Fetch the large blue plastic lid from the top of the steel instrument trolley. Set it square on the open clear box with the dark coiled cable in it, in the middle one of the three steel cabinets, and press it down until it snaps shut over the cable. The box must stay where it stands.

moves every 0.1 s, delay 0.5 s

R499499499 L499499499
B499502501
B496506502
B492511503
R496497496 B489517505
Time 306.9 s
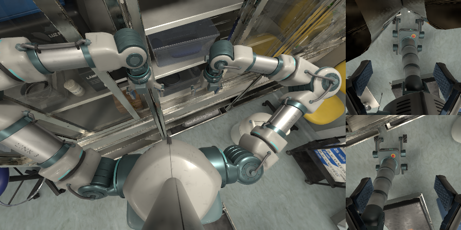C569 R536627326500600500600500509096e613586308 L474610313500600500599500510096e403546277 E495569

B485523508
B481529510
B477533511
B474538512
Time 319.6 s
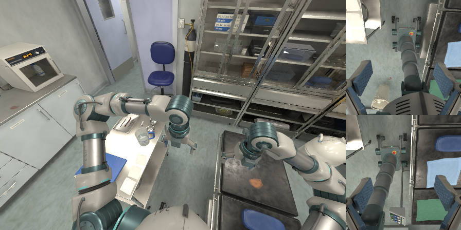C547 R567634302500600500596500473096e630615269 L505617312502600499596497473096e428580328 E516547

L521503501496504484500e498528510
L523503502496504482500e496532510
L523501503496504480500e494532508
L524499504496503478500e493533506
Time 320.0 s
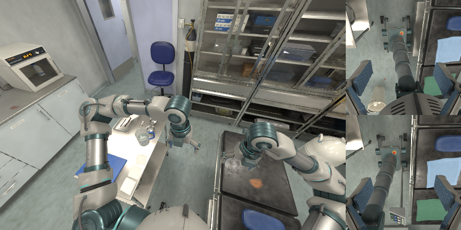C547 R567634302500600500596500473096e630616269 L511619313515599494594484469096e427586331 E516547

L524496506496502477500e492535505
L523493509496501475500e492541504
L521491512497500474500e493542502
Re499500501 L518490515499499473500e490543499
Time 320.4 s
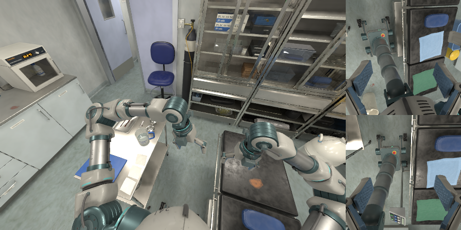C547 R567634302500600500596500473096e629615269 L521621314538592487585460466096e426599335 E516547

L515487519500497472500e488543496
L510485522500496472500e488545494
L504484526502494471500e487546490
L499485530503491471500e487546487
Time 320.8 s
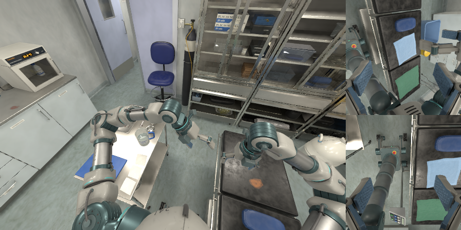C547 R567634302500600500596500473096e630615269 L532620318566573481565432466096e423614336 E516547

L492485533505489471500e485545483
L484487535506487472500e483545479
L476488536508485473500e483542476
L468491536510483474500e481541472
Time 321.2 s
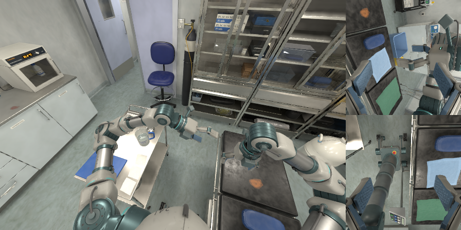C547 R567634302500600500596500473096e630615269 L538615327590541485534412468096e418632334 E516547

L461495534511481476500e481539469
L455498531513479478500e481534467
L449500526515478480500e480531464
L445502519516477482500
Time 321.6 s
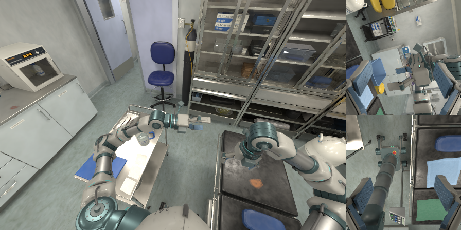C547 R567634302500600500596500473096e630616269 L534610342600502503502407463096e410651325 E516547

L442505513517477484500
L441506505518477487500e479517461
L441507496519476489500e482518458
L443508488520477491500e483514459
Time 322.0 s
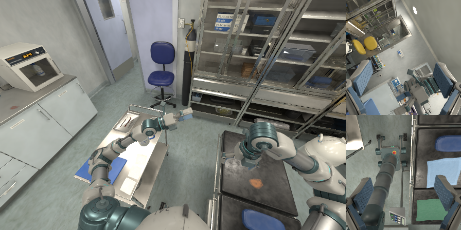C547 R567634302500600500596500473096e630615269 L517609356591467526486418445096e401665311 E516547

L446507481522477494500e482507460
L448508475525475497500e483503461
L450512473531469501500e485501462
L454518475535461506500e490502466
